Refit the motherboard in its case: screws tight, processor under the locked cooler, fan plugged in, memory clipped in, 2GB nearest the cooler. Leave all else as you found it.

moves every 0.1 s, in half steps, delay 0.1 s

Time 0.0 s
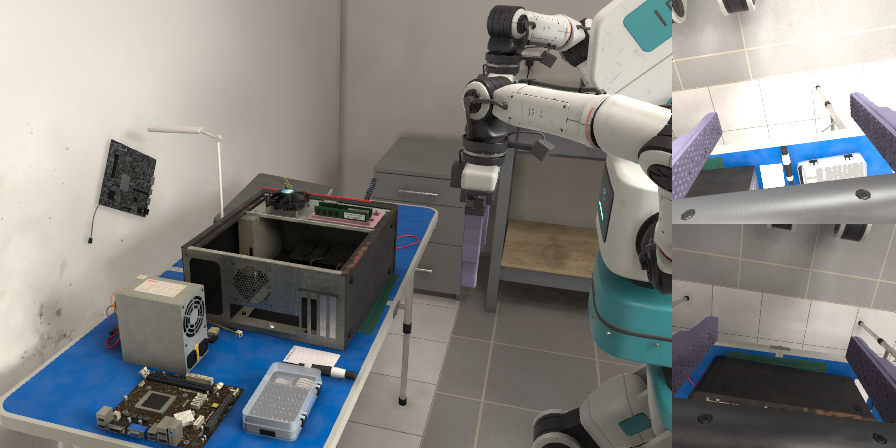C522 R580594573500600500471500404128e634541623 L555614487500600500471500404128e598547425

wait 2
L498500499501500502500
L495498497501500504500
L493498496502500506500
L488496493502502508500
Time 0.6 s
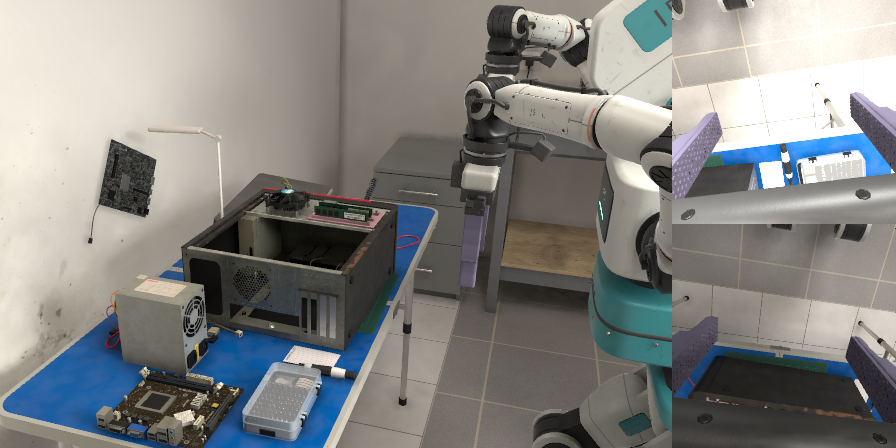C522 R580594573500600500471500404128e634541623 L554613487498600501471500404128e598548425

L485494492502502512500e516500491
L483494491502502514500e520498490
L479492492503502516500e521502485
L476490489505504517500e522504483
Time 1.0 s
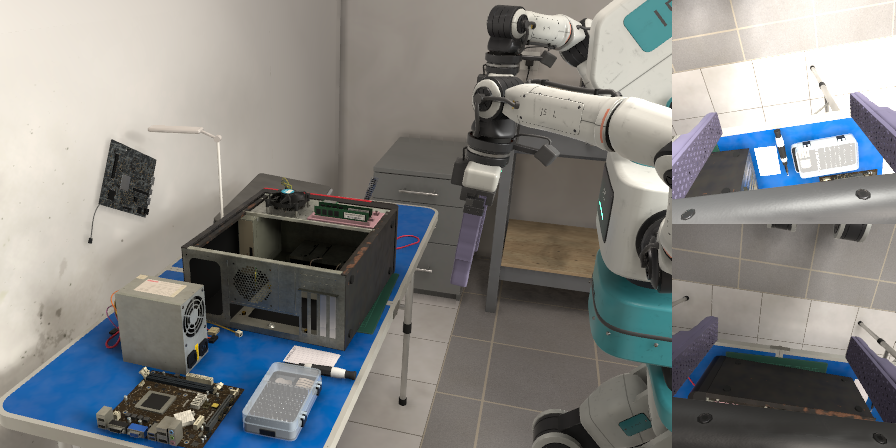C522 R580594573500600500471500404128e634541623 L551612485489599503469499405128e601548422

L474486489504504522500e525506480
L471484488505504524500e525510478
L469482488505506524500e527512477
L469480488504508526500e530512476
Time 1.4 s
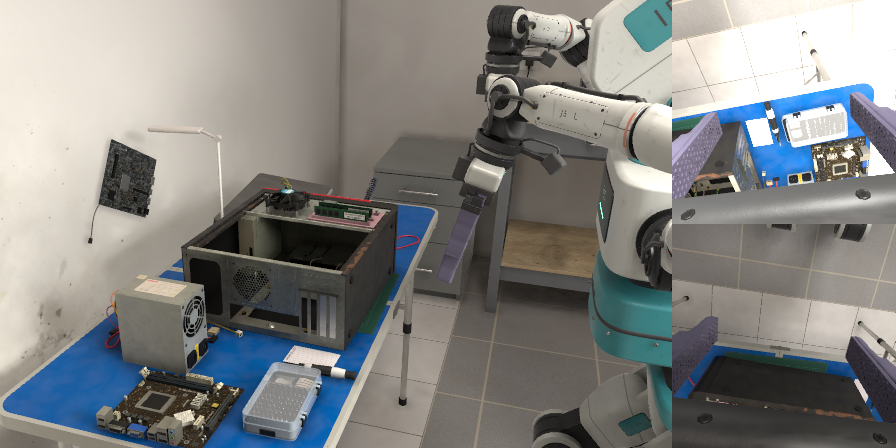C522 R580594573500600500471500404128e634541623 L545609483473596507466498406128e606549418

L467474489505508530500e532516474
L468470491505510532500e531520472
L469468493506512534500e531524472
L469464495504514534500e531526472
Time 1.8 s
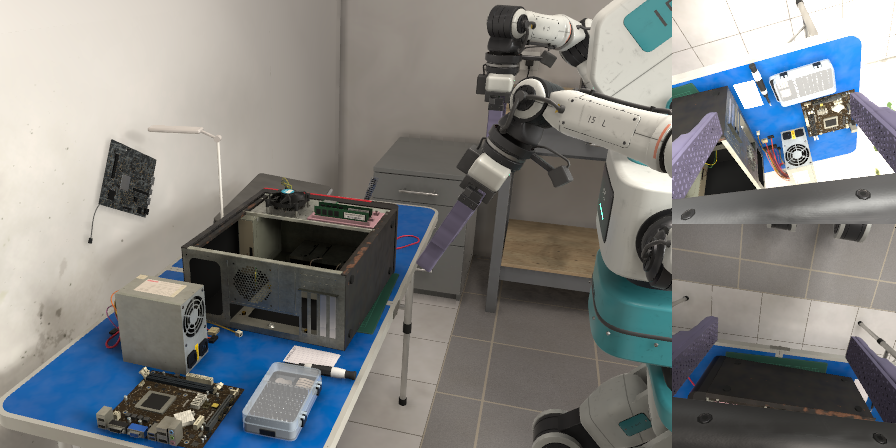C522 R580594573500600500471500404128e634541623 L538603480453587514461493408128e613553412

L472458498505514536500e531530472
L476452503503516539500e529534472
L480448510504518541500e527536471
L484444515505520543500e525540472
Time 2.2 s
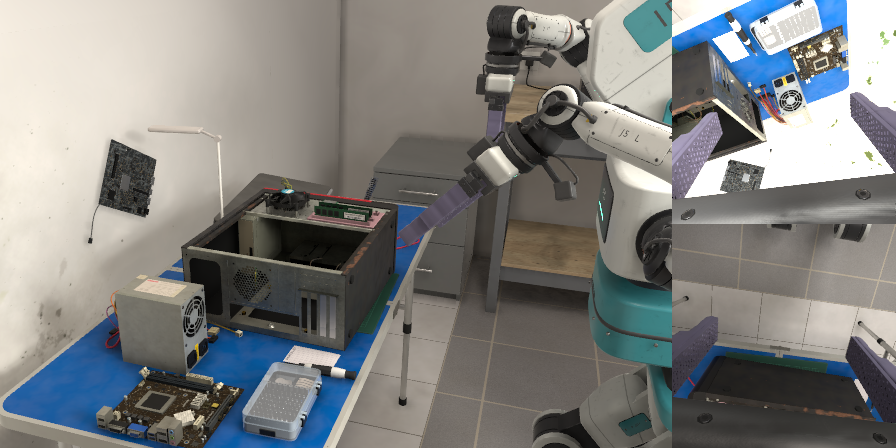C522 R580594573500600500471500404128e634541623 L532593480432570523453483413128e619560406

L489440520503520545500e521544473
L497438524503522545500e518548476
L502434527505522544500e514550477
L504434528511520543500e506552479
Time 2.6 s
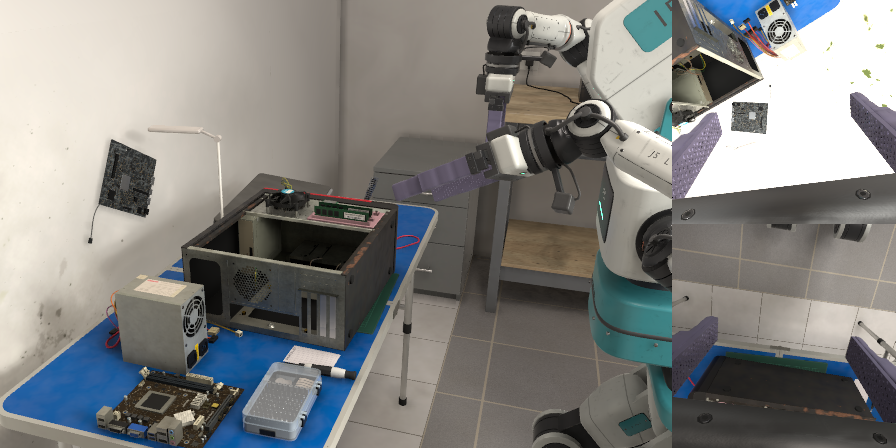C522 R580594573500600500471500404128e634541623 L530580485418543537447469421128e624570400

L504436526516518539500e499554482
L498442520522516531500e497550484
L491452511528512523500e495544489
L484464503531510514500e491542490
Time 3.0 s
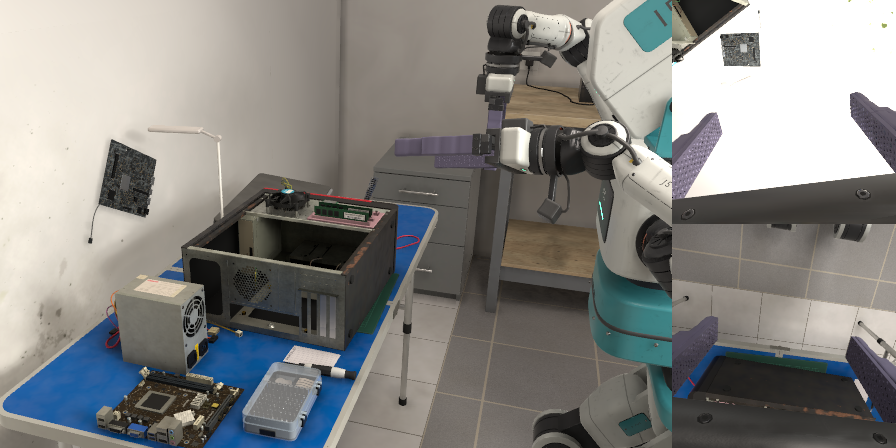C522 R580594573500600500471500404128e634541623 L530567490416515552446465423128e625581395

L479476498533510507500e488536495
L474484495532508503500e486532496
L474490497532510501500e484532496
L477496501531512499500e484532496
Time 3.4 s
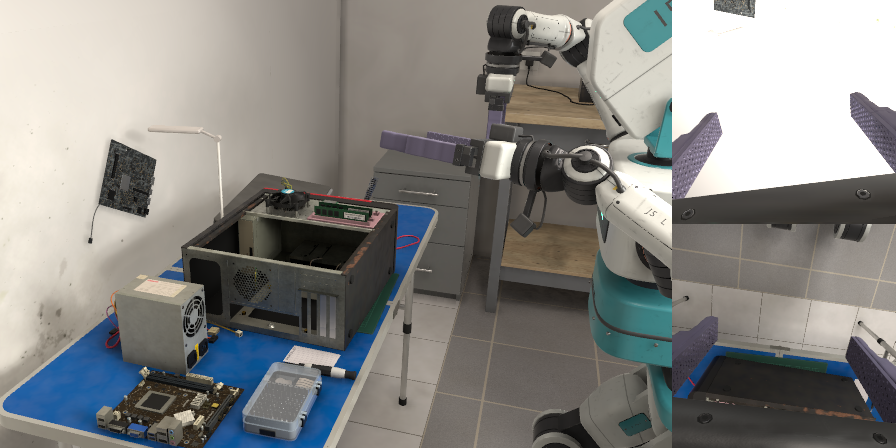C522 R580594573500600500471500404128e634541623 L525562490420497560442482421128e622589394

L480502504529512498500e479530500
L483506512526516496500e479530498
L486510517526518496500e477526501
L492516523522520496500e477524501
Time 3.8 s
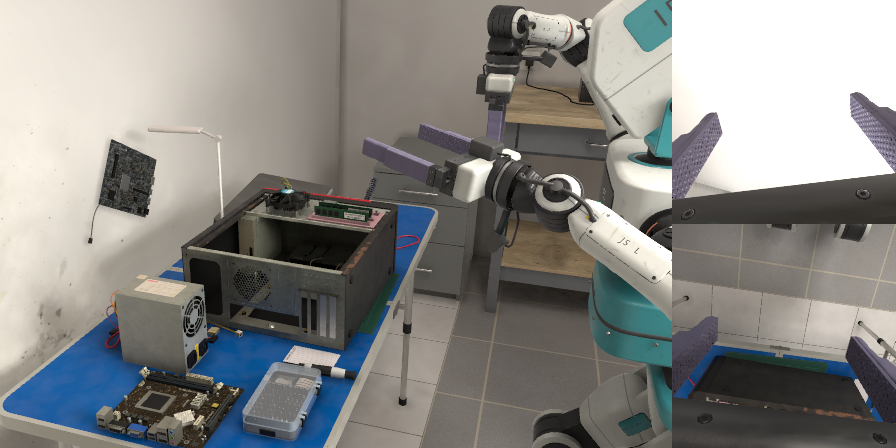C522 R580594573500600500471500404128e634541623 L521562492427485567433500426128e618596393

L499520530518522497500e475520501
L507518538513524500500e473516502
L524512553504528513500e468512505
Re499502498 L556494573491532540500e461512510
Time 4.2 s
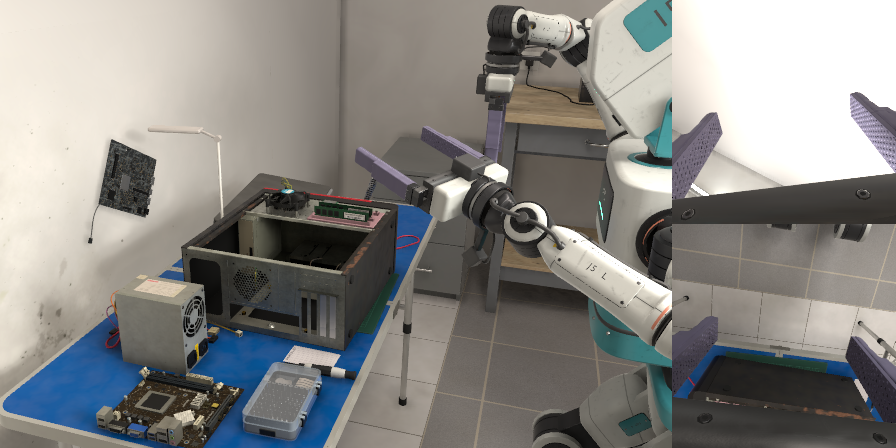C522 R580594573500600500471500404128e634541623 L522566499440476576421508440128e613600394

L605482600470540580500
L638472598460536615500
L644488582464530628500e451488519
Re499496502 L636504561472528628500e459480517
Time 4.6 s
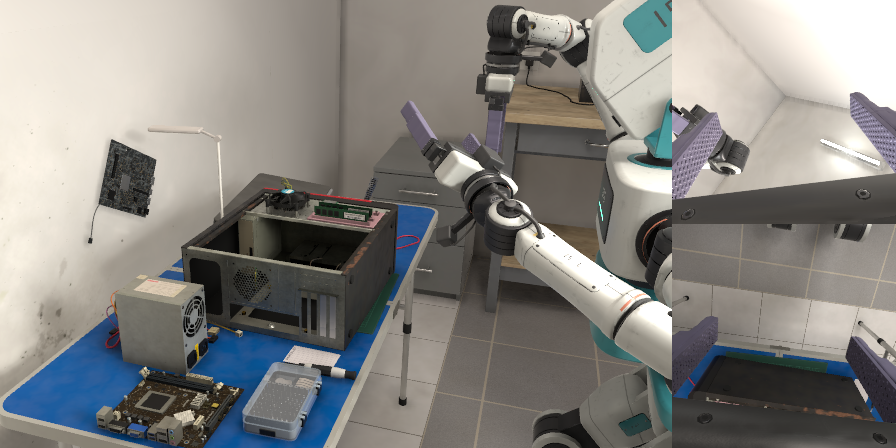C522 R580594573500600500471500404128e634541623 L546562519482470594425443467128e603601397

L624518544477526624500e466476519
L621532534482528627500e467476516
L605546523487528617500e472474517
L586556509491530609500e476474516
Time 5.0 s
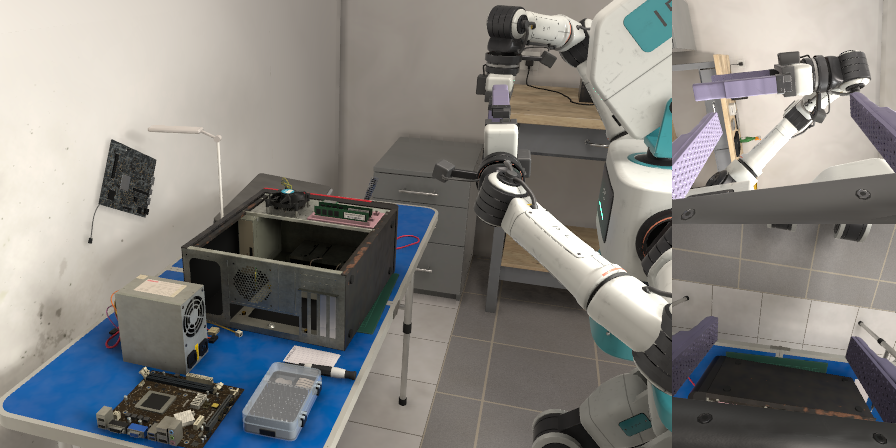C522 R580594573500600500471500404128e634541623 L572567528523489597501401489128e595597401

L573564499492534605500e476472518
L560570490493538600500e478472517
L547572484493540594500e480472517
L533574477494544590500e481468518
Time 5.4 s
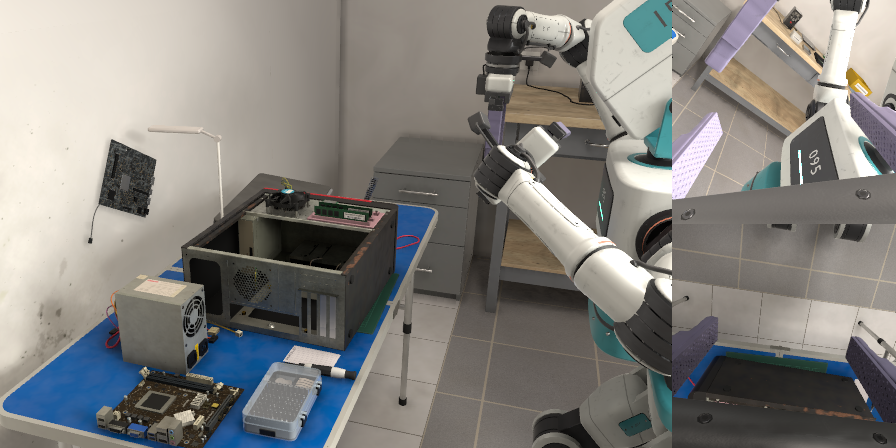C522 R579594573500600500471500404128e634542623 L587582527544522587569429483128e590591404

L520572471494546583500e484468517
L508568464492546578500e488470516
L498564459490546572500e490470516
L489556457489546566500e491468517
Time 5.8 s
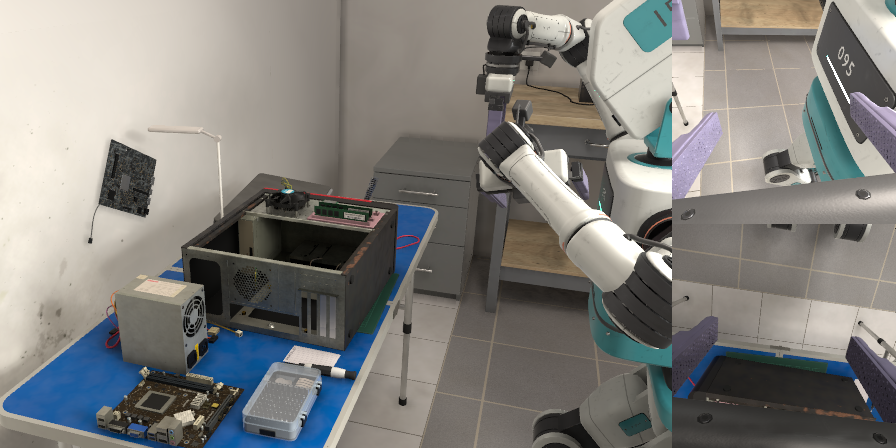C522 R580594573500600500471500404128e634541623 L591598520546556569588480457128e587585407

L482550455487546560500e493468517
L475544453485546555500e494470516
L471534452483544549500e496472514
L469528453482542545500e496474514
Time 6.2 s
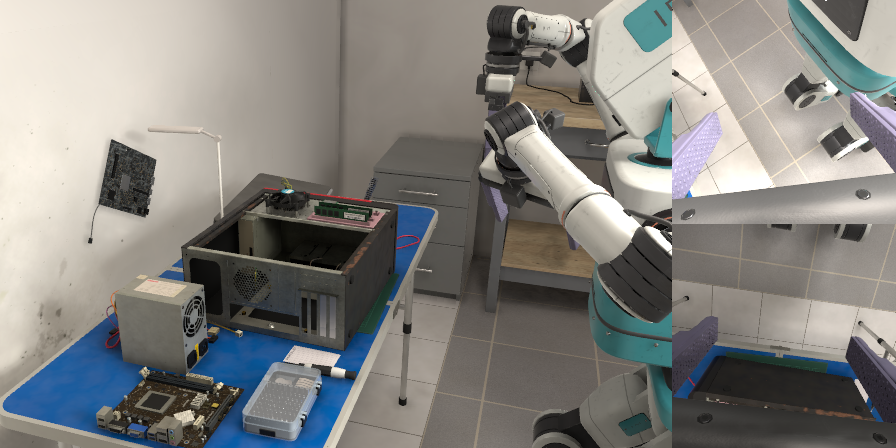C522 R580594573500600500471500404128e634541623 L586608510536580547570510429128e586578410

L469522453482540539500e498474513
L468514455481536535500e502474512
L468510457480532531500e502476512
L469504459481530527500e501480510
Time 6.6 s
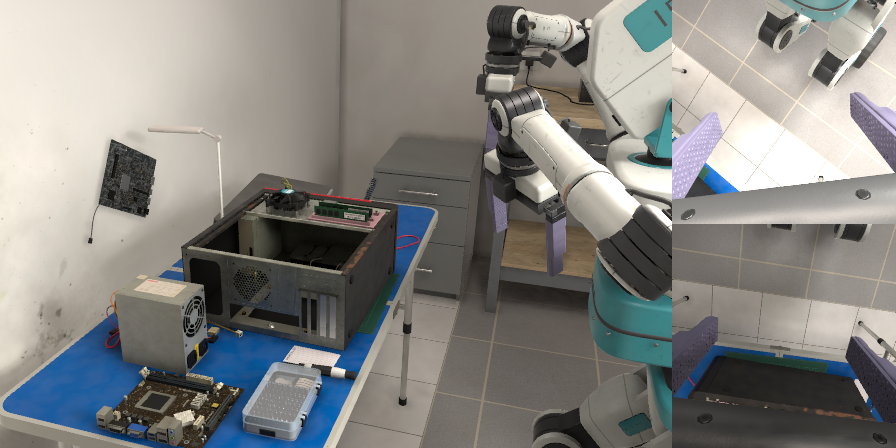C522 R580594573500600500471500404128e634541623 L579612500521594527541516410128e585573413

L470500463482528524500e500480508
L475500466483526520500e502482508
L479498471484522517500e502484508
L480494475488518514500e502488506
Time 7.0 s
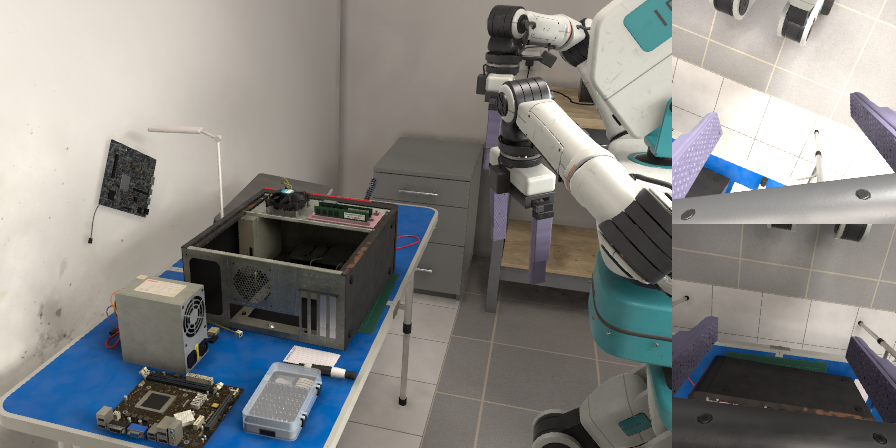C522 R580594573500600500471500404128e634541623 L573612492509599511519509402128e586569415

L483494478489514512500e502490506
L486496481490512509500e502490506
L489496485492510507500
L493496490493506504500
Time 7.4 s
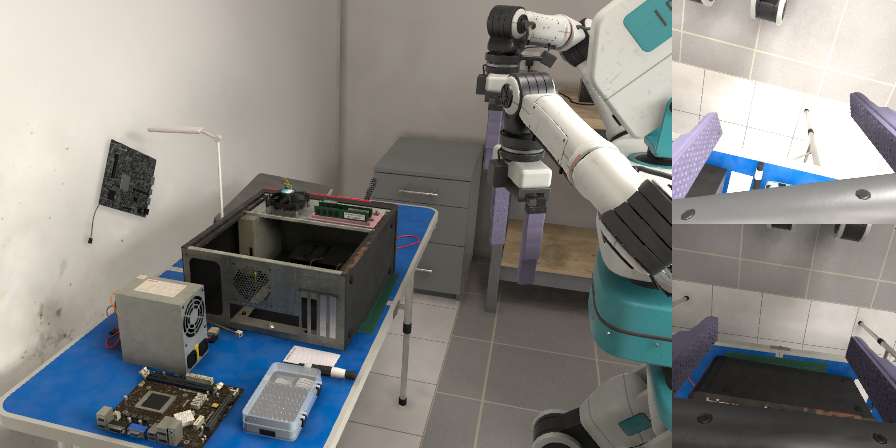C522 R580594573500600500471500404128e634541623 L570611487502600503508502400128e586567416

L496498493497504503500
hold
hold
hold
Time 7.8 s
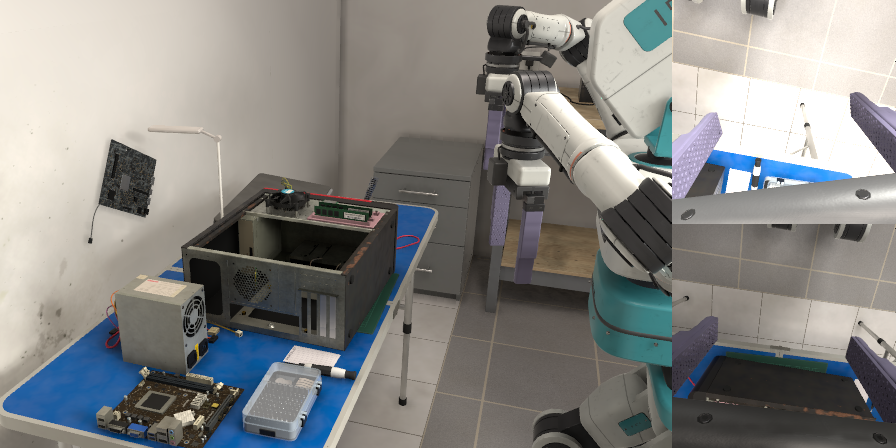C522 R580594573500600500471500404128e634541623 L569611486500600501505501400128e586566416

hold
R500496500 L500496500
R500488500e500488500 L500488500e501484502
R500476500e500474500 L500476500e501470502
R500466500e500464500 L500466500e501462502
R500458500e499460498 L500458500e499458502
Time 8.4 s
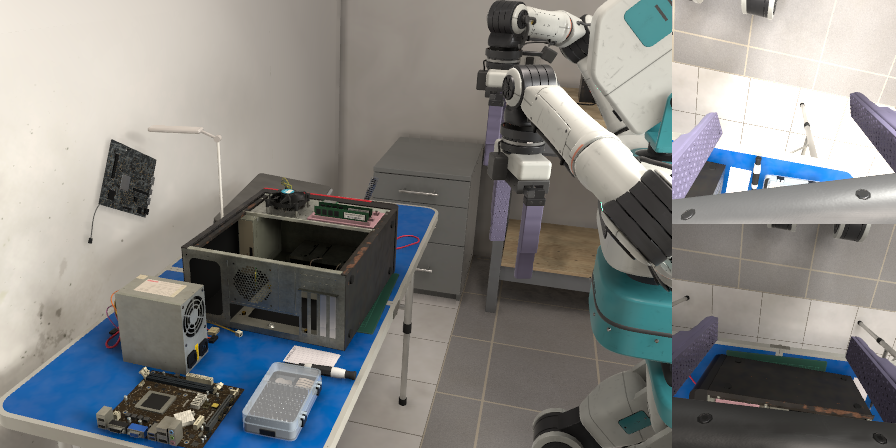C522 R579591573500600500471500404128e634538623 L569608486500600500506500400128e587563416

R500448500e501456498 L500448500e499454504
R500450500e501456498 L500450500e499454504
R502454499e499458498 L500454500e499456502
R500458500e500458500 L500456500e499456502
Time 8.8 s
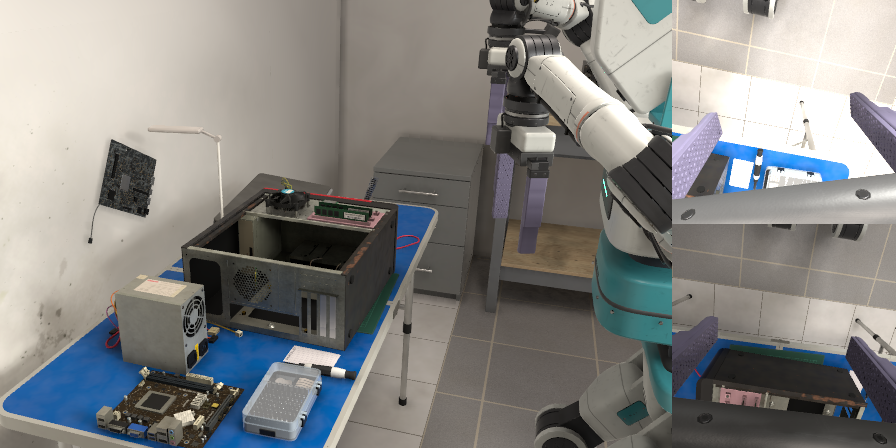C522 R579581573500600500471500404128e634529622 L569597486500600500506500400128e587553417

R500458500e500458500 L500458500e499456502
R500458500e500458500 L500460500e501458502
R500458500e500460500 L500458500e501458502
R500462500e500460500 L500460500e498460501
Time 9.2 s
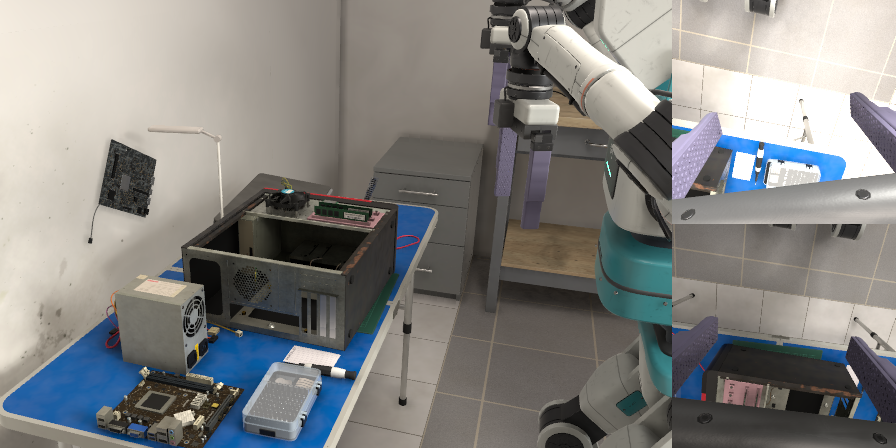C522 R580571573500600500471500404128e634520622 L569588486500600500506500400128e587544417

R500462500e500460500 L500462500e498460501
R500460500e500460500 L500462500e500458500
R500458500e500460500 L500458500e501458502
R500460500e500460500 L500460500e499460502
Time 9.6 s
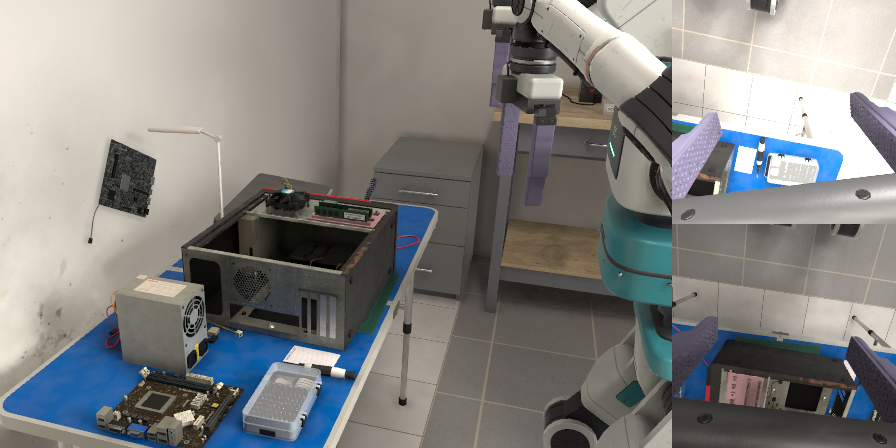C522 R580562573500600500471500404128e634511622 L569579486500600500506500400128e587535417

R500462500e500460500 L500462500e498460501
R500462500e500460500 L500462500e500458500
R500460500e500460500 L500460500e500458500
R500462500e500460500 L500462500e498460501
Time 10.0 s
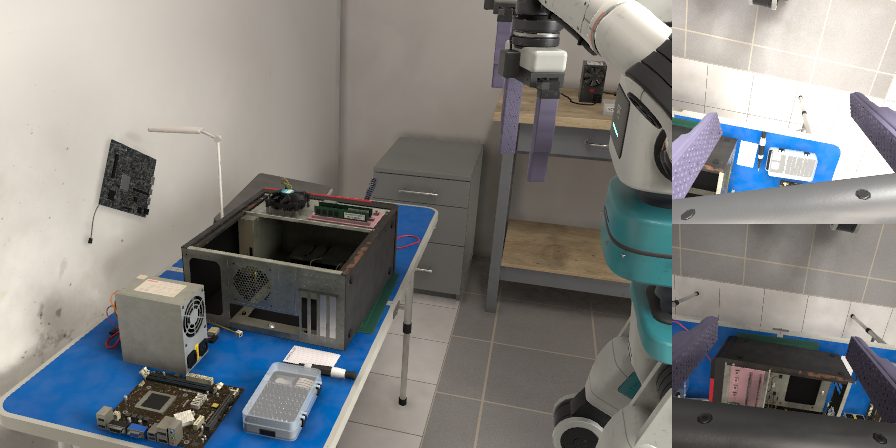C522 R580553573500600500471500404128e634502622 L569570486500600500506500400128e587526417

R500472500e499462504 L500472500e498464499
R500484500e501474504 L500484500e499476498
hold
hold
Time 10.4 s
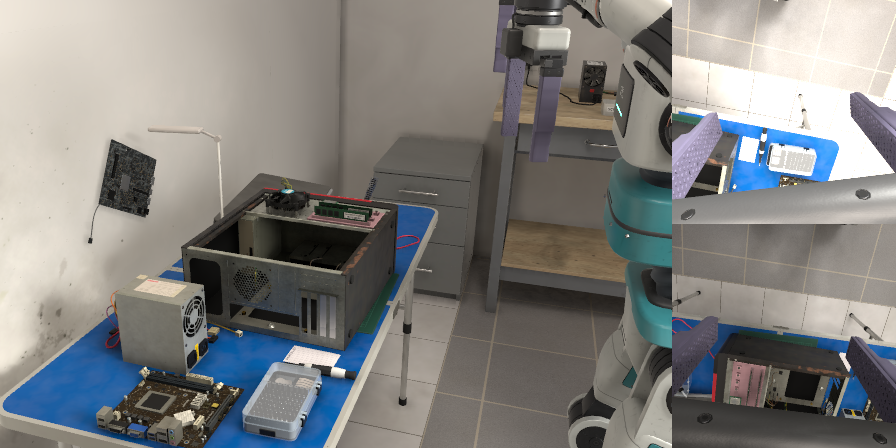C522 R580547573500600500471500404128e634494623 L569564486500600501506501400128e586519416

hold
hold
hold
B500500502
B502500513
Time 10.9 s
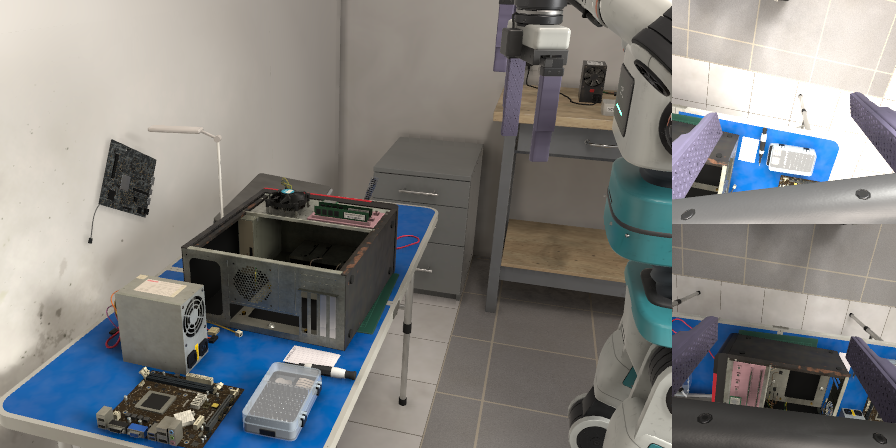C522 R580547573500600500471500404128e634494623 L569564486500600501506501400128e586519416

B504500531
L499500496 B506500548
R497500497 B507500557
B508501558
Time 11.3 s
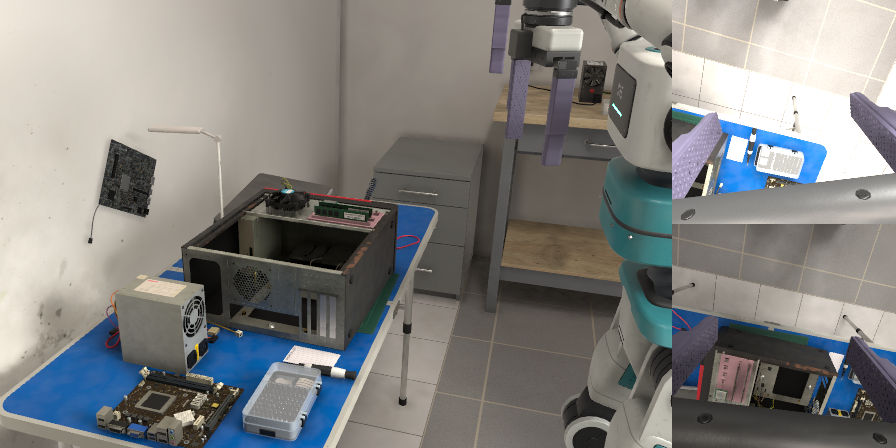C522 R574547567500600500479500402128e625494621 L571564479500600500514500401128e595519411

B507501552
B505500539
B502500520
R503500503 B504500505
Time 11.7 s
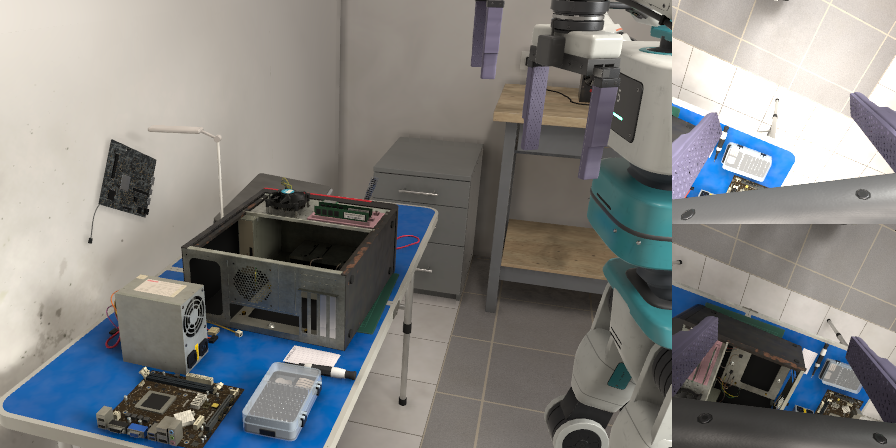C522 R565547553500600500495500400128e607494614 L576564466500600501529501404128e610519402

B512500499
B525500499
L494502502 B537500500
B547500501
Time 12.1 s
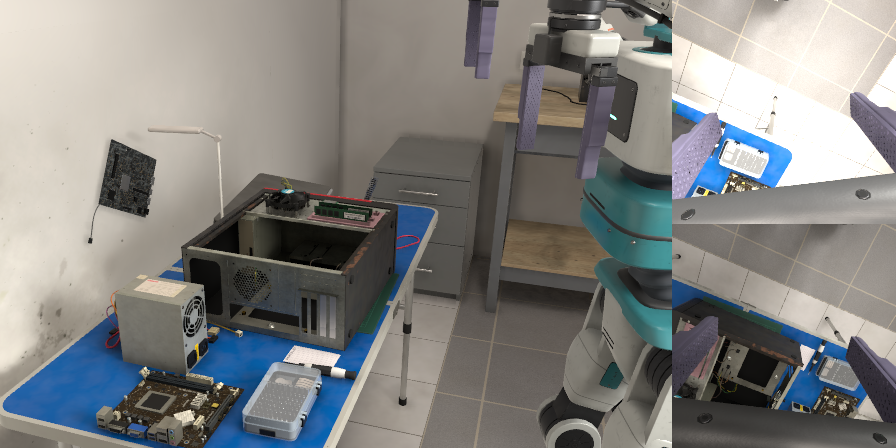C522 R561547553499600500496500400128e601494615 L572563466499600501530501405128e606519402

R496500501 B555500501
B560500501
B563500501
L498500499 B563500501
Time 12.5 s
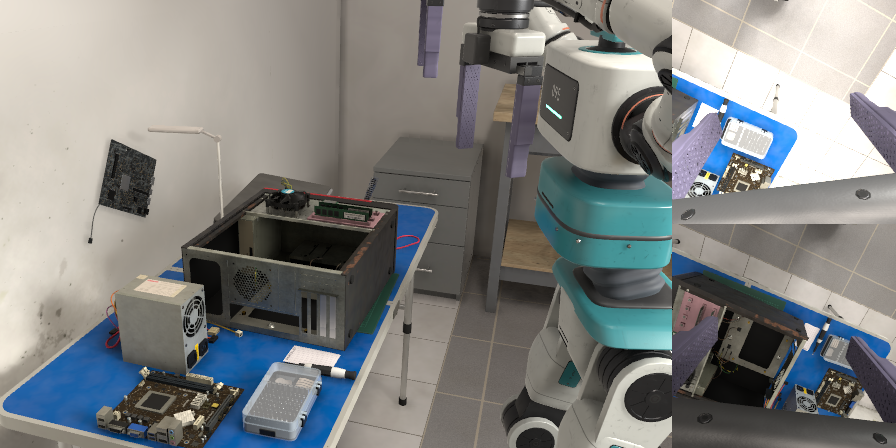C522 R537547554500600500496500400128e577494615 L548563467500600501530501405128e583519403

B561500501
B556500500
B549500500
B539500501
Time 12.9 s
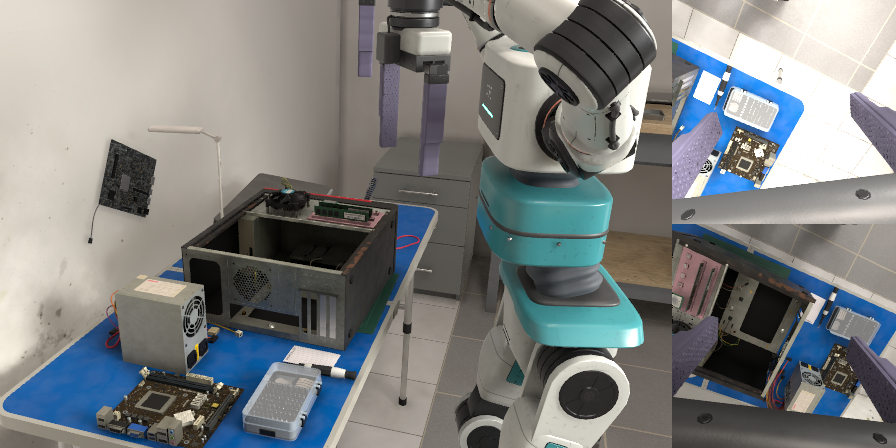C522 R509547555500600500496500400128e550494616 L521564467500600501531501405128e556519404

L504500501498500501500 B529500501
B517500500
B506500498
B501500492
